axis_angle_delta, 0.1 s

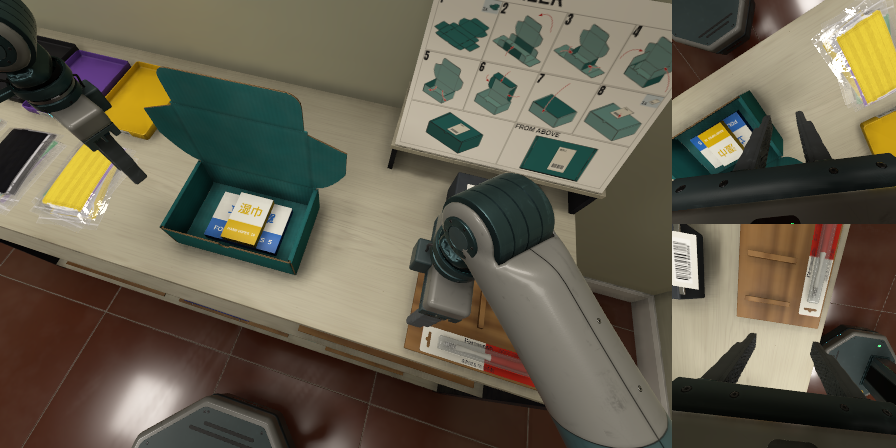R 608 -371 119, 1 1 -100, -100 0 -1, 88. L 667 188 153, 0 0 -100, 37 93 0, 39. Base. Camera 446 -273 629, 42 12 -90, 29 -96 0

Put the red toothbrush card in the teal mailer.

right position: -2.5 -7.4 -0.4; rotation: -0.39 0.60 -0.70 0.8; gripper: 8.5
left position: 0.0 0.0 0.0
base: 0.0 0.0 0.0
